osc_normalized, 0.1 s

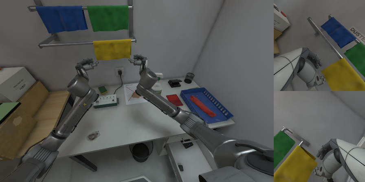R 771 -119 1155, 78 63 0, 63 -78 0, 34, tips 14 26 134, 25 75 135, 7 76 135, -11 76 131. L 774 136 1155, 76 -65 0, -65 -76 0, 34, tips 15 -26 134, 25 -76 135, 6 -76 135, -11 -76 131. Base. Head -11 43. Camera 137 -16 1456, 71 -15 -68, -20 -98 0

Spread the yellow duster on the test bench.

[0.038, -0.001, -0.001, 0.000, 0.000, 0.000, 0.34, 0.000, 0.000, 0.000, 0.000, 0.000, 0.000, 0.000, 0.000, 0.000, 0.000, 0.000, 0.000, 0.037, -0.007, -0.001, 0.000, 0.000, 0.000, 0.36, 0.000, 0.000, 0.000, 0.000, 0.000, 0.000, 0.000, 0.000, 0.000, 0.000, 0.000, 0.000, 0.000, 0.000, 0.000, 0.000, 0.000]
